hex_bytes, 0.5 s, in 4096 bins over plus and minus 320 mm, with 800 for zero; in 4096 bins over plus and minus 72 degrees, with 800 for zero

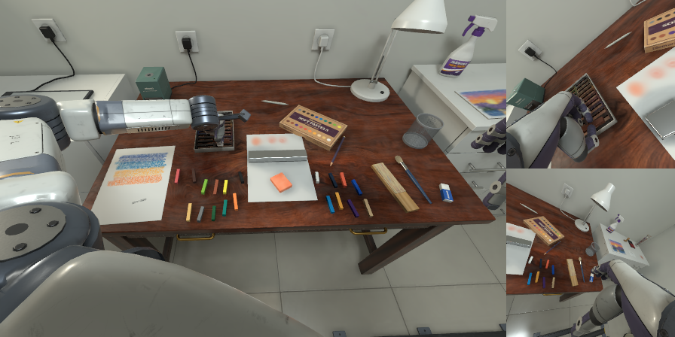R 337 245 196, 0 100 0, 47 0 88, 96, tips 15 -12 123, 21 106 124, 4 106 125, -13 107 122, -28 104 102. L -110 530 549, 1 100 0, 5 0 -100, 0, tips 18 -35 106, 19 -55 108, 6 -44 66, -10 -42 59, -22 -40 54. Base. Camera 1325, 0 78 63, 100 0 0

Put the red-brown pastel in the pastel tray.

8008008008008008000008008008008008008008008008008008008008008008008187CA8738007F97B8FFF800800800800800800800800800800800800800800800800800800
